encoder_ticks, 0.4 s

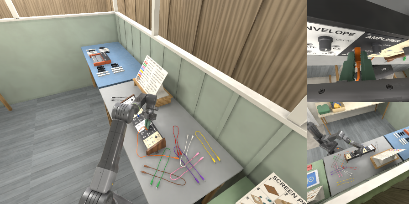R joints -9 63 43 1 107 -159, 634 26 102, -54 -8 -84, -16 -97 19, 9. Torso joints 461. Base. Camera -45 -315 1012, 70 30 -65, 41 -91 2
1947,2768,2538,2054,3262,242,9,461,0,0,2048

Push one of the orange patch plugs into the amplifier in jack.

1945,2759,2552,2053,3248,244,24,460,0,0,2048
